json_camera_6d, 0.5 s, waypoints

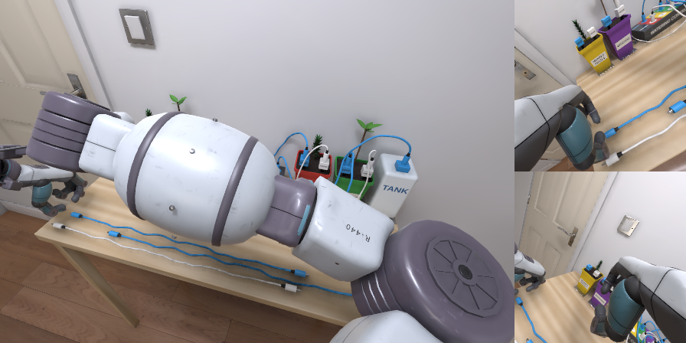R -297 -24 541, -16 54 83, -13 -84 53, 13, tips 24 34 133, 26 82 135, 9 55 93. L -546 99 695, -5 81 58, -27 55 -79, 9, tips 24 -37 133, 26 -79 136, 8 -54 93. Base. Camera 578, 2 -76 -65
{"right": {"position": [-0.297, -0.024, 0.541], "rotation": [-0.979, 0.024, -0.201, -0.128, -0.841, 0.526], "gripper": 0.013, "thumb": [0.024, 0.034, 0.133], "index": [0.026, 0.082, 0.135], "middle": [0.009, 0.055, 0.093]}, "left": {"position": [-0.546, 0.099, 0.695], "rotation": [0.963, 0.195, -0.187, -0.265, 0.551, -0.791], "gripper": 0.009, "thumb": [0.024, -0.037, 0.133], "index": [0.026, -0.079, 0.136], "middle": [0.008, -0.054, 0.093]}, "base": [0.000, 0.000, 0.000]}

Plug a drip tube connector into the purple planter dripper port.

{"right": {"position": [-0.296, -0.024, 0.541], "rotation": [-0.979, 0.024, -0.201, -0.128, -0.841, 0.526], "gripper": 0.014, "thumb": [0.024, 0.034, 0.133], "index": [0.025, 0.082, 0.135], "middle": [0.009, 0.055, 0.093]}, "left": {"position": [-0.548, 0.130, 0.717], "rotation": [0.961, 0.194, -0.199, -0.274, 0.547, -0.791], "gripper": 0.009, "thumb": [0.024, -0.038, 0.133], "index": [0.027, -0.079, 0.135], "middle": [0.008, -0.054, 0.093]}, "base": [0.000, 0.000, 0.000]}
